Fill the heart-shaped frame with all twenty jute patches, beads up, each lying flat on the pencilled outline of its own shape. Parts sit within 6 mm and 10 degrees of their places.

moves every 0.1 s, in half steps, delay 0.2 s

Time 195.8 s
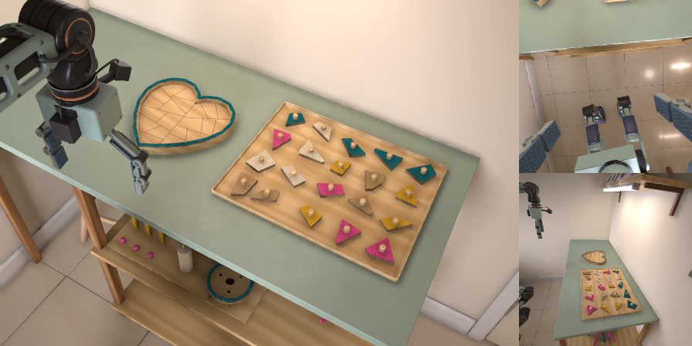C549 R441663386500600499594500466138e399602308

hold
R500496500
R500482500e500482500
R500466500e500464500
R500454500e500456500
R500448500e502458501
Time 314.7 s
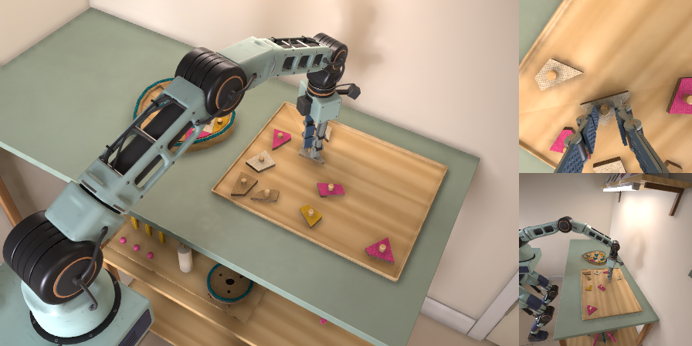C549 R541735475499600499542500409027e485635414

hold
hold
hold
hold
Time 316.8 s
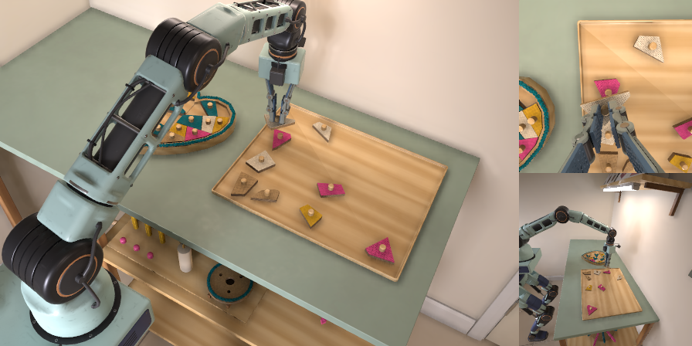C549 R518718486501600499598499480012e475622414

R438502532499430502500
R440502528500430500500
R439500527502430501500
R439498530502432501500
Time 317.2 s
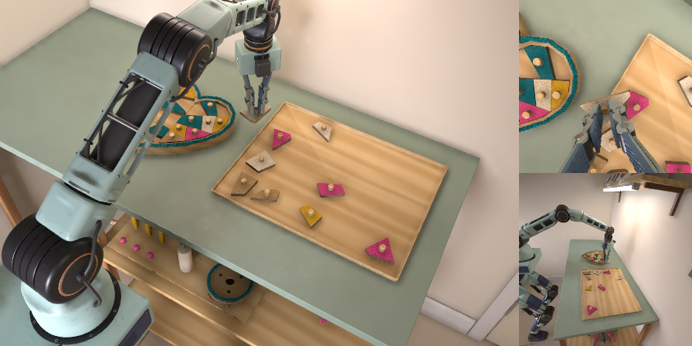C549 R504718493500600499595500533012e471621416

R438500532500430500500
R438502532500430500500
R439500530500430500500
R440500528500430500500
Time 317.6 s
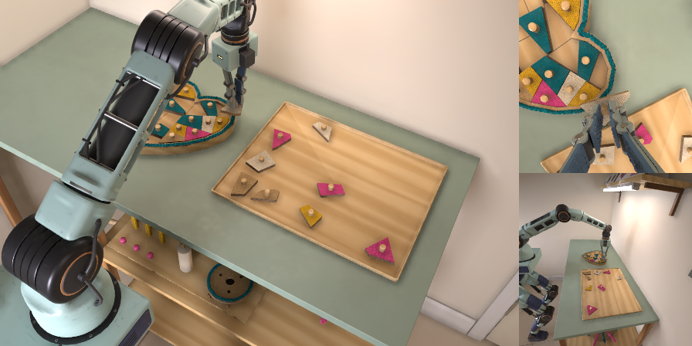C549 R491718500500600500565500576012e468622418

R436500530502430501500
R438500532500430500500
R439500530500430500500
R439502530500432500500
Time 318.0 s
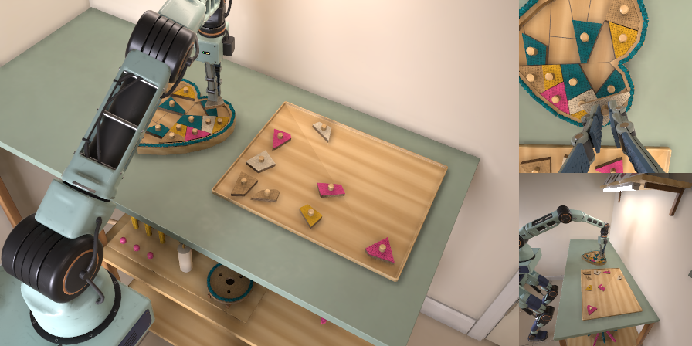C549 R477718506500600500517500599012e465624421

R443500528500436500500
R450504525502442501500
R458510521502452501500
R471518513500466500500
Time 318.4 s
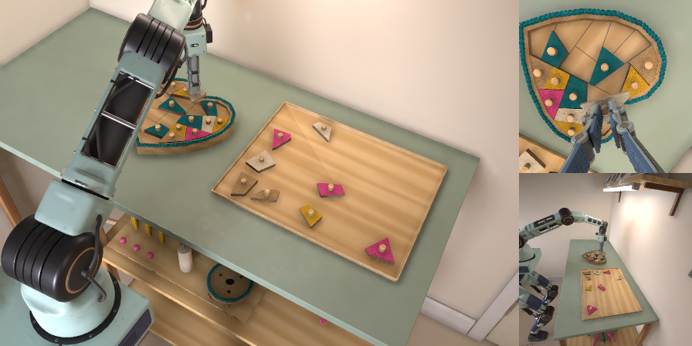C549 R464718513500600500466500594012e460629426

R483522510500480500500
R492520504
R499516502
R500508500500500500500
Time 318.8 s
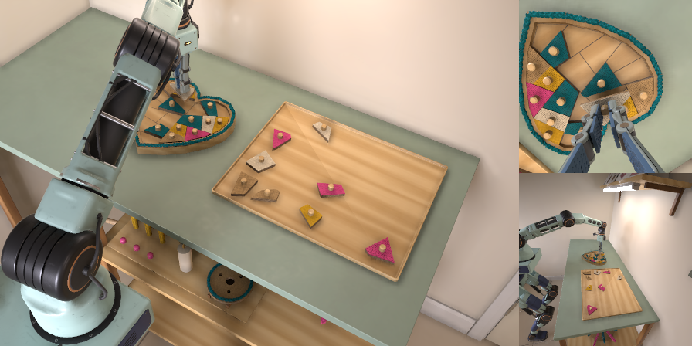C549 R457721516500600500442500581012e457633429

hold
hold
hold
R501504498
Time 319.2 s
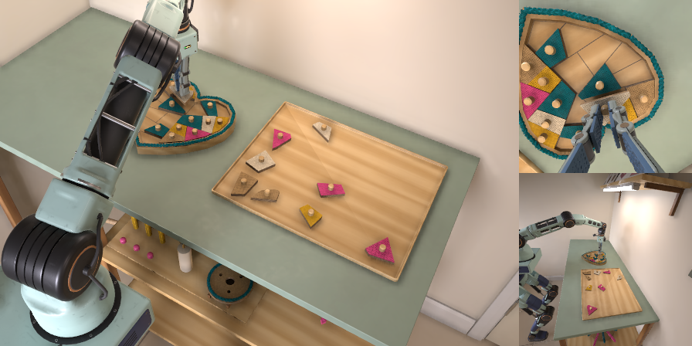C549 R457723516499600500441500581012e457634430

R501508498
R502514501501500498500
R502518501
R500518500
R501516498
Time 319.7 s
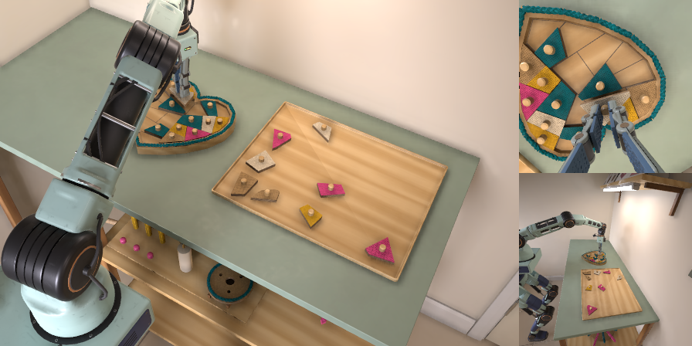C549 R457725516500600500441500581012e457635430

R500514500
R500514500
R500512500
R500510500
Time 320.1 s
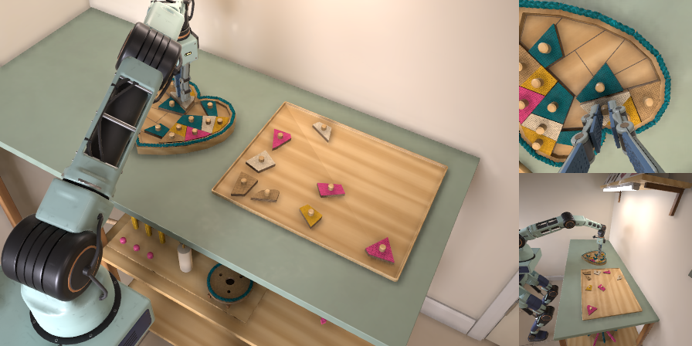C549 R457729516500600500441500581012e458636430

hold
hold
R500502500500500500510
R500502500500500500509
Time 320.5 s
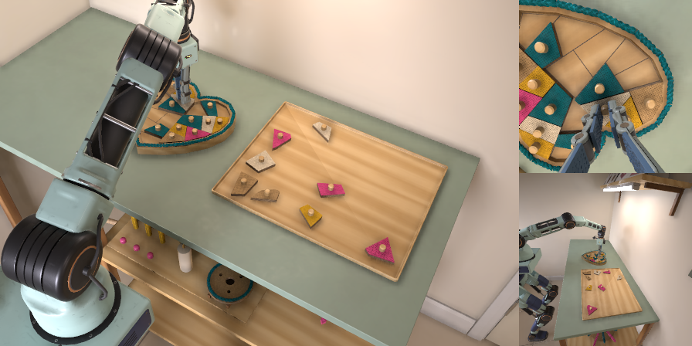C549 R457730516500600500441500581012e458637431

hold
R500500500
R500496500
R500488500
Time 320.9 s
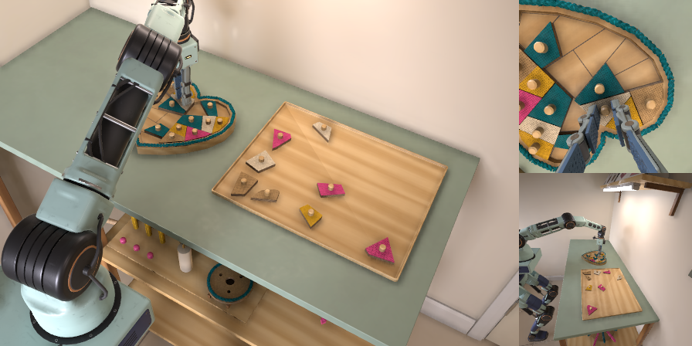C549 R457731516500600500441500581022e458637431

R501474498
R506464499
R520460497501502498505
R539462491504504495500e520474482
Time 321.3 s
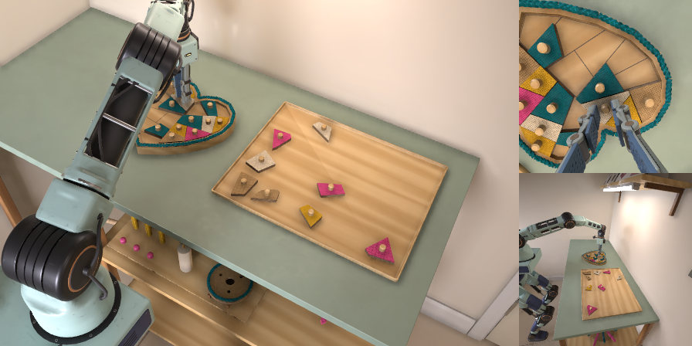C549 R457728516500600500441500581022e458635430

R564468487506506492500
R587480481507508490500
R604492479507510487500
R615498477508510486500
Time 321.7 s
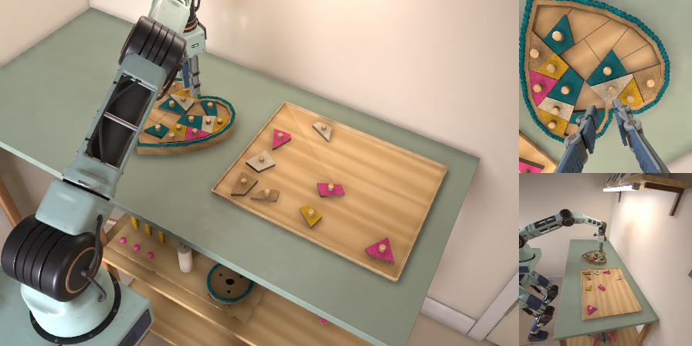C549 R465720514504600503443500582027e461630426

R619498475509512484500
R619498475509512484500
R619498475509512484500
R619498475509512484500
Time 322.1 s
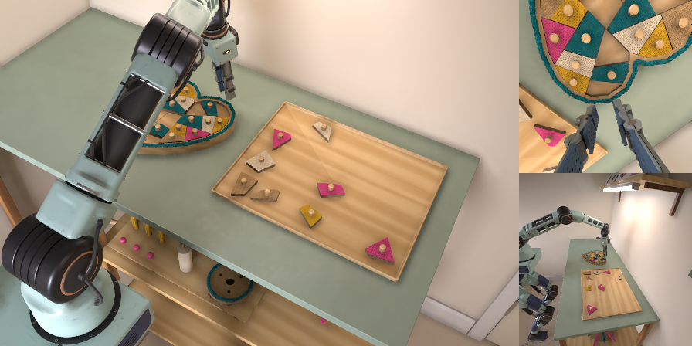C549 R490719510514599508450500587027e469624419

R617498474509512484500
R615500474507512483500
R615500474507510483500
R614500476506510485500
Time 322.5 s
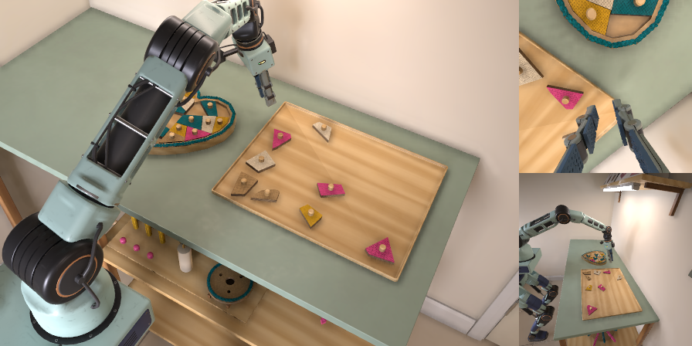C549 R516718504526596513458499591027e475622414

R605506477506510485500
R587516481505510486500
R565524485504508488500
R543530492
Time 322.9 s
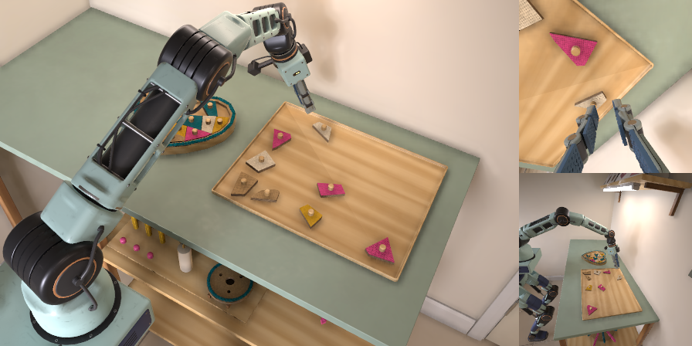C549 R540719499538591515465499594027e480625412

R523530495501502496500
R511524498
R502514501
hold
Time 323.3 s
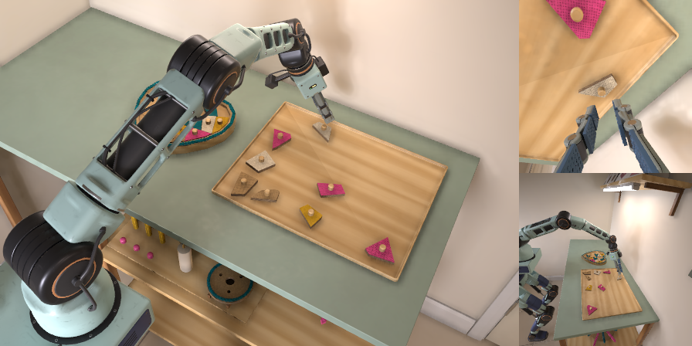C549 R551725496543589514469500595027e483630413

hold
hold
R499506502
R499512502
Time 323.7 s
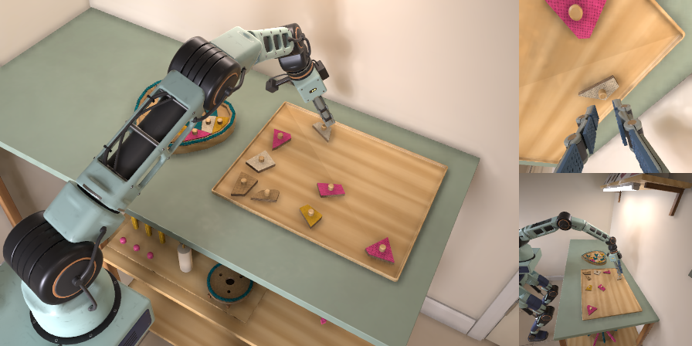C549 R551727496544589514469500595027e483630413

R500518500
R500520500
R500520500
R500518500
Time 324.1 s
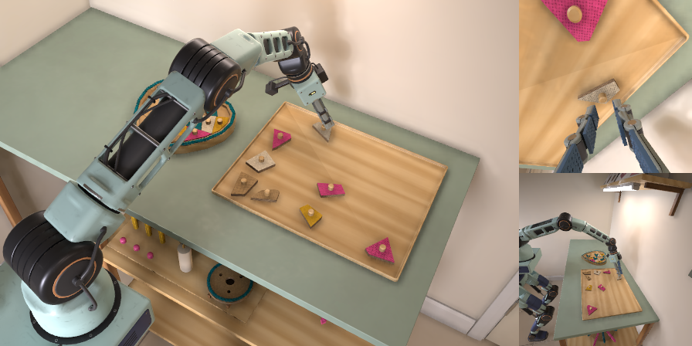C549 R551730496544589514469500595027e483632414

R500514500
hold
R502502501
R500500500500500500473
